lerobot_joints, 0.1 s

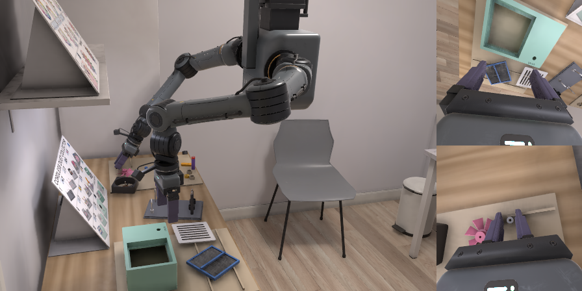R joints 66 53 -115 75 -11 -15 -73, 586 -416 849, 57 1 -82, 2 -100 0, 28. L joints 93 61 -107 103 -76 -2 -39, 455 370 1038, 0 0 -100, 17 -98 0, 94. Torso joints 631. Base. Camera 582 1425 1653, -24 -90 -36, -97 24 2
{"right_j1.pos": 66.2, "right_j2.pos": 53.0, "right_j3.pos": -114.9, "right_j4.pos": 74.7, "right_j5.pos": -11.1, "right_j6.pos": -15.4, "right_j7.pos": -73.0, "right_grip.pos": 29, "left_j1.pos": 92.9, "left_j2.pos": 61.4, "left_j3.pos": -106.6, "left_j4.pos": 102.7, "left_j5.pos": -75.9, "left_j6.pos": -1.8, "left_j7.pos": -39.2, "left_grip.pos": 100, "t1.pos": 631.0, "forward.pos": 0.0, "left.pos": 0.0, "turn_left.pos": 0.0}

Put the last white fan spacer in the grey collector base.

{"right_j1.pos": 66.2, "right_j2.pos": 53.0, "right_j3.pos": -114.8, "right_j4.pos": 74.6, "right_j5.pos": -11.1, "right_j6.pos": -15.4, "right_j7.pos": -73.0, "right_grip.pos": 0, "left_j1.pos": 92.9, "left_j2.pos": 61.4, "left_j3.pos": -106.6, "left_j4.pos": 102.6, "left_j5.pos": -75.9, "left_j6.pos": -1.8, "left_j7.pos": -39.2, "left_grip.pos": 100, "t1.pos": 631.0, "forward.pos": -0.1, "left.pos": 0.2, "turn_left.pos": 0.0}
